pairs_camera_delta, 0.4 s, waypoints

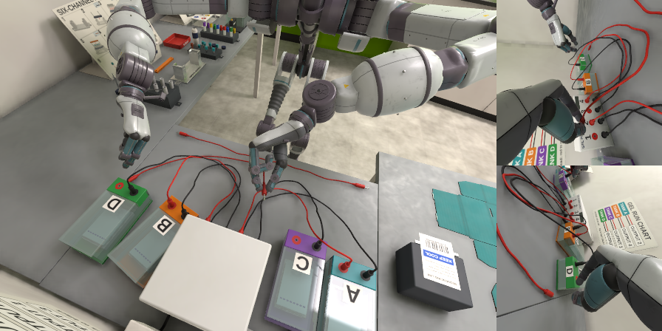R -358 -20 675, -50 82 28, 55 55 -63, 5, tips 21 39 153, 24 77 155, 9 54 92. L 42 48 591, -10 99 -5, 99 10 9, 0, tips 21 -46 153, 24 -71 155, 9 -56 79. Base. Camera 632, 4 -62 -78

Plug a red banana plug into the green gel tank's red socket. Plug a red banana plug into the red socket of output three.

R: position x=-2 y=+29 z=+38 rotation rx=-3.9 ry=-19.6 rz=-0.1 grip=+1 thumb thumb_x=+0 thumb_y=+0 thumb_z=+0 index index_x=+0 index_y=+0 index_z=+0 middle middle_x=+0 middle_y=+0 middle_z=+0 | L: position x=+0 y=+0 z=+0 thumb thumb_x=+2 thumb_y=-13 thumb_z=-4 index index_x=+2 index_y=+13 index_z=-4 middle middle_x=+0 middle_y=+0 middle_z=+0 | base forward=+0 left=+0 turn_left=+0.0
